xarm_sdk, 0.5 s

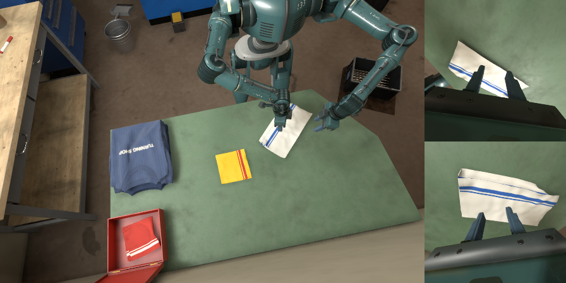R 448 -33 899, 8 16 -98, -94 34 -2, 44. L 479 131 900, -12 -22 -97, 94 -34 -4, 44. Base. Camera 876 -348 1843, -39 -2 -92, 14 99 -8
right.set_servo_cartesian([447.6, -33.0, 898.8, -178.9, 10.5, -110.0])
right.set_gripper_position(342)
left.set_servo_cartesian([478.8, 131.0, 899.7, -177.8, 14.6, 70.5])
left.set_gripper_position(343)
base.move(0.0, 0.0, 0.0)

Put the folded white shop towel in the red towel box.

right.set_servo_cartesian([432.1, 7.6, 892.4, -179.9, 13.2, -130.1])
left.set_servo_cartesian([486.7, 86.0, 892.3, -179.2, 22.2, 49.5])
base.move(0.0, -0.1, 0.0)
